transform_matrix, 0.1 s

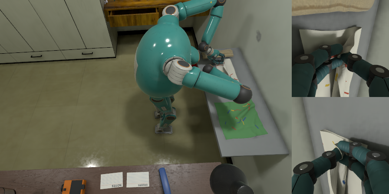R 433 -81 865, 77 0 -64, -64 0 -77, 0, tips 0 -3 145, 12 4 147, -12 2 147. L 445 137 860, 76 -1 -65, 65 1 76, 0, tips 0 8 146, 12 -4 147, -12 -3 147. Base. Camera -124 -782 1840, -3 53 -85, 100 -2 -5
right matrix: 0.000 -0.644 0.765 0.433 -1.000 -0.002 -0.002 -0.081 0.003 -0.765 -0.644 0.865; gripper: 0.000; thumb: 0.000 -0.003 0.145; index: 0.012 0.004 0.147; middle: -0.012 0.002 0.147
left matrix: -0.001 0.651 0.759 0.445 1.000 0.015 -0.011 0.137 -0.019 0.759 -0.651 0.860; gripper: 0.000; thumb: 0.000 0.008 0.146; index: 0.012 -0.004 0.147; middle: -0.012 -0.003 0.147
base: 0.000 0.000 0.000

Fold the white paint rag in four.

right matrix: 0.000 -0.650 0.760 0.429 -1.000 -0.001 -0.001 -0.081 0.001 -0.760 -0.650 0.865; thumb: 0.000 0.017 0.133; index: 0.012 -0.015 0.137; middle: -0.012 -0.014 0.138
left matrix: -0.001 0.656 0.754 0.441 1.000 0.007 -0.005 0.138 -0.009 0.754 -0.656 0.860; thumb: 0.000 -0.015 0.133; index: 0.012 0.014 0.138; middle: -0.012 0.015 0.137
